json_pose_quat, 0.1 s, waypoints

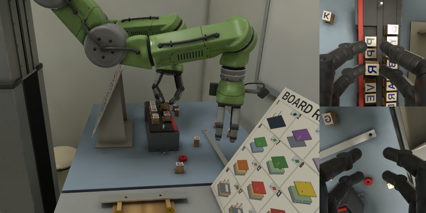R 511 -258 115, 0 0 -100, -34 -94 0, 27, tips 18 -21 146, 18 21 147, -18 21 147, -18 -21 146. L 381 -31 130, -11 -38 -92, -99 2 11, 15, tips 19 16 147, 18 -15 147, -18 -17 147, -18 16 147. Base. Camera 259 -884 434, 11 93 -36, 99 -11 2
{"right": {"position": [0.511, -0.258, 0.115], "rotation": [0.001, -0.985, 0.174, 0.000], "gripper": 0.027, "thumb": [0.018, -0.021, 0.146], "index": [0.018, 0.021, 0.147], "middle": [-0.018, 0.021, 0.147], "ring": [-0.018, -0.021, 0.146]}, "left": {"position": [0.381, -0.031, 0.130], "rotation": [0.175, 0.693, -0.693, 0.095], "gripper": 0.015, "thumb": [0.019, 0.016, 0.147], "index": [0.018, -0.015, 0.147], "middle": [-0.018, -0.017, 0.147], "ring": [-0.018, 0.016, 0.147]}, "base": [0.000, 0.000, 0.000]}

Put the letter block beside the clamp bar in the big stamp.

{"right": {"position": [0.510, -0.258, 0.115], "rotation": [0.001, -0.984, 0.178, 0.001], "thumb": [0.018, -0.022, 0.146], "index": [0.018, 0.022, 0.147], "middle": [-0.018, 0.021, 0.146], "ring": [-0.018, -0.020, 0.145]}, "left": {"position": [0.380, -0.031, 0.131], "rotation": [0.175, 0.694, -0.692, 0.095], "index": [0.018, -0.016, 0.147], "middle": [-0.018, -0.012, 0.146], "ring": [-0.018, 0.012, 0.145]}}
